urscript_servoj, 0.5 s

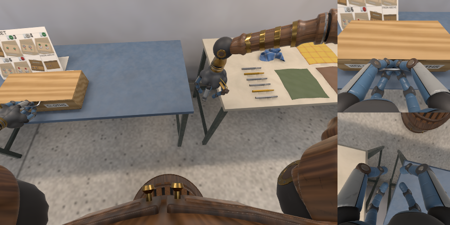R joints 50 104 -116 115 92 -61 2, 603 -255 149, 0 0 -100, 51 86 0, 55, tips 0 -37 179, 37 0 179, 0 37 179, -37 0 179. L joints 106 73 -111 92 -82 13 -74, 621 753 99, 86 1 -51, 38 -70 61, 1, tips 0 11 178, 10 -1 176, 1 -10 176, -11 0 177. Torso joints 366. Base. Camera 103 -2 795, 52 -4 -86, -7 -100 0
servoj([0.8770, 1.8074, -2.0207, 2.0128, 1.6030, -1.0645, 0.0426]) # right
rq_move(183) # right
set_thumb([0.000, -0.037, 0.179]) # right
set_index([0.037, 0.000, 0.179]) # right
set_middle([0.000, 0.037, 0.179]) # right
set_ring([-0.037, 0.000, 0.179]) # right
servoj([1.8532, 1.2714, -1.9387, 1.6066, -1.4382, 0.2231, -1.2992]) # left
rq_move(254) # left
set_thumb([0.000, 0.011, 0.178]) # left
set_index([0.010, -0.001, 0.176]) # left
set_middle([0.001, -0.010, 0.176]) # left
set_ring([-0.011, 0.000, 0.177]) # left
set_torso([0.366])
set_base([0.000, 0.000, 0.0000])

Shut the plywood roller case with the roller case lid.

servoj([0.8765, 1.8068, -2.0210, 2.0115, 1.6034, -1.0647, 0.0418]) # right
rq_move(184) # right
rq_move(199) # left
set_thumb([0.000, 0.033, 0.179]) # left
set_index([0.034, 0.002, 0.179]) # left
set_middle([-0.002, -0.032, 0.179]) # left
set_ring([-0.031, -0.001, 0.179]) # left
